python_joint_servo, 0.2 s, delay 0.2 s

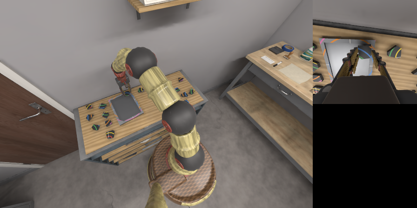R joints -11 31 28 73 0 48 1, 688 127 71, 0 0 -100, 17 -99 0, 45. Torso joints 274. Base. Camera 40 164 870, 46 -23 -86, -44 -90 0
arm.servo_j([-0.190, 0.535, 0.494, 1.274, 0.000, 0.829, 0.019])
arm.gripper.move(0.045)
torso.move(0.274)
base.move(0.000, 0.000, 0.000)

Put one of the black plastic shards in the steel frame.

arm.servo_j([-0.191, 0.539, 0.494, 1.271, 0.000, 0.829, 0.029])
arm.gripper.move(0.039)
